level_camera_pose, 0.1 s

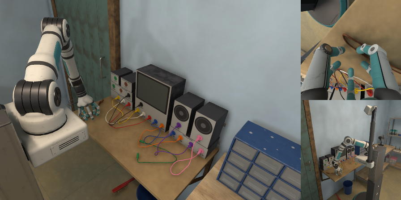R -338 825 1024, 33 93 -18, 71 -12 70, 59, tips 0 -38 147, 36 -11 147, 22 31 147, -22 30 147, -36 -12 147. Base. Camera 853, 4 55 83, 100 -7 0
R416706506533593482571488570059t500500500i500500500m500500500r500500500l500500500 B500500500

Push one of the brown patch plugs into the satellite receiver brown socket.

R419706508533593482571488570059
